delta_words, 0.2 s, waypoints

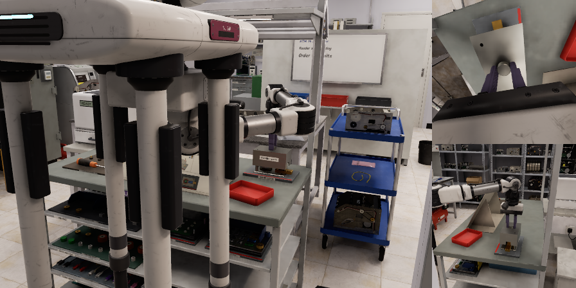R 239 388 1468, 0 100 0, -42 0 -91, 27. Base. Camera 514, 0 25 97, 100 -1 0

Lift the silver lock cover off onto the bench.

R up 32 tipaway 0 close 27
